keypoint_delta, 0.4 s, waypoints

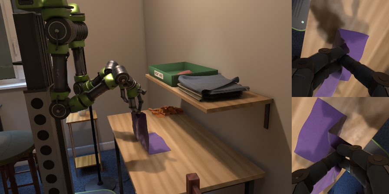R -69 421 1247, 12 99 4, -59 10 -80, 0, tips 0 -7 146, 12 4 147, -12 3 147. L -128 422 1452, 11 99 3, 87 -11 49, 0, tips 0 8 145, 12 -4 147, -12 -6 147. Base. Camera 670, -2 27 96, 100 6 0

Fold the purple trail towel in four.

R486530496494502501488501494t500514493i500489495m500488494 L486529497490502497489500497t500487494i500512495m500511495 B500500500
